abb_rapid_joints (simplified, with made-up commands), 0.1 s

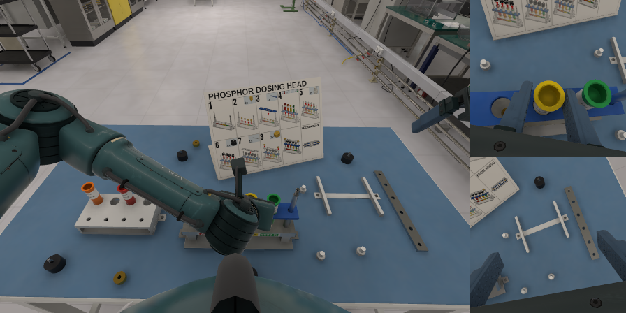R joints 40 81 -18 122 75 -91 -137, 432 -399 365, 49 -9 -87, -17 -99 0, 110. L joints 86 11 -114 120 28 -82 -71, 407 -35 175, 69 -19 -70, -27 -96 0, 36. Torso joints 481. Base. Head 0 45. Camera 111 0 611, 71 0 -70, 0 -100 0
T_ROB_R: MoveAbsJ [40.1,81.1,-17.8,122.0,74.7,-91.3,-137.2], v10, fine, tool0;
T_ROB_R: g_MoveTo 110.0;
T_ROB_L: MoveAbsJ [86.0,11.1,-114.4,120.4,27.6,-81.5,-70.8], v10, fine, tool0;
T_ROB_L: g_MoveTo 36.1;
Set_torso [480.5];
Set_base [0.0,0.0,0.0];
Set_head [0.1,44.6];

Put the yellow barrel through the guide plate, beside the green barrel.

T_ROB_R: MoveAbsJ [40.1,81.1,-17.8,122.0,74.7,-91.4,-137.2], v10, fine, tool0;
T_ROB_L: MoveAbsJ [86.0,11.1,-114.4,120.2,27.7,-81.4,-70.9], v20, fine, tool0;
T_ROB_L: g_MoveTo 46.1;
Set_base [-0.1,0.2,0.0];
